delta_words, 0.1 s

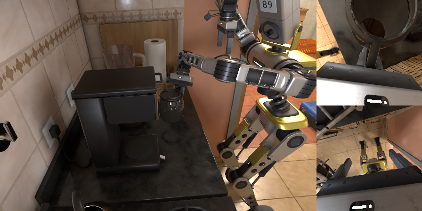R 288 306 953, 0 100 0, -7 0 100, 110. L 75 544 908, -22 89 -40, -88 0 48, 16. Camera 610, -2 54 84, 100 4 0

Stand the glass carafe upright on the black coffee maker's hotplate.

R right 0 L up 14 tipaway 0 close 16
